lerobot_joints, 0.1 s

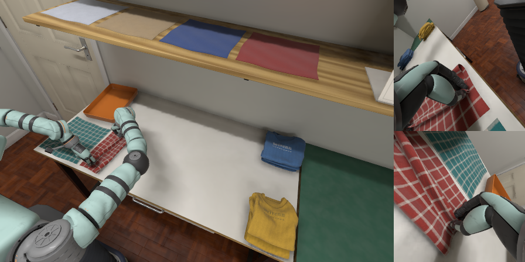R joints 95 29 -71 59 119 -70 -26, 635 19 818, 13 -13 -98, 3 99 -13, 0, tips 14 34 104, 19 46 105, 3 46 105. L joints 86 62 -75 120 108 -53 -5, 429 56 818, 0 0 -100, 1 100 0, 0, tips 9 -36 102, 18 -45 105, 3 -50 105. Torso joints 144. Base. Camera 119 -574 1641, 64 22 -74, 37 -93 5
{"right_j1.pos": 95.5, "right_j2.pos": 28.6, "right_j3.pos": -71.4, "right_j4.pos": 59.0, "right_j5.pos": 118.7, "right_j6.pos": -70.5, "right_j7.pos": -26.4, "right_grip.pos": 0, "right_thumb_x.pos": 13.7, "right_thumb_y.pos": 33.7, "right_thumb_z.pos": 103.5, "right_index_x.pos": 18.5, "right_index_y.pos": 46.3, "right_index_z.pos": 105.4, "right_middle_x.pos": 3.0, "right_middle_y.pos": 46.4, "right_middle_z.pos": 104.8, "left_j1.pos": 85.8, "left_j2.pos": 62.0, "left_j3.pos": -75.4, "left_j4.pos": 120.1, "left_j5.pos": 108.1, "left_j6.pos": -53.0, "left_j7.pos": -4.6, "left_grip.pos": 0, "left_thumb_x.pos": 8.8, "left_thumb_y.pos": -35.6, "left_thumb_z.pos": 101.8, "left_index_x.pos": 17.9, "left_index_y.pos": -44.6, "left_index_z.pos": 104.7, "left_middle_x.pos": 3.1, "left_middle_y.pos": -49.8, "left_middle_z.pos": 105.5, "t1.pos": 144.1, "forward.pos": 0.0, "left.pos": 0.0, "turn_left.pos": 0.0}

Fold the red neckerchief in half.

{"right_j1.pos": 95.6, "right_j2.pos": 28.0, "right_j3.pos": -71.3, "right_j4.pos": 58.3, "right_j5.pos": 118.7, "right_j6.pos": -70.5, "right_j7.pos": -26.7, "right_grip.pos": 43, "right_thumb_x.pos": 12.7, "right_thumb_y.pos": 13.7, "right_thumb_z.pos": 104.5, "right_index_x.pos": 17.5, "right_index_y.pos": 64.3, "right_index_z.pos": 104.4, "right_middle_x.pos": 4.0, "right_middle_y.pos": 63.4, "right_middle_z.pos": 104.8, "left_j1.pos": 85.5, "left_j2.pos": 62.7, "left_j3.pos": -75.3, "left_j4.pos": 120.4, "left_j5.pos": 108.5, "left_j6.pos": -53.0, "left_j7.pos": -5.0, "left_grip.pos": 45, "left_thumb_x.pos": 13.8, "left_thumb_y.pos": -13.6, "left_thumb_z.pos": 103.8, "left_index_x.pos": 16.9, "left_index_y.pos": -64.6, "left_index_z.pos": 104.7, "left_middle_x.pos": 4.1, "left_middle_y.pos": -63.8, "left_middle_z.pos": 104.5, "t1.pos": 144.1, "forward.pos": 0.0, "left.pos": 0.2, "turn_left.pos": 0.0}
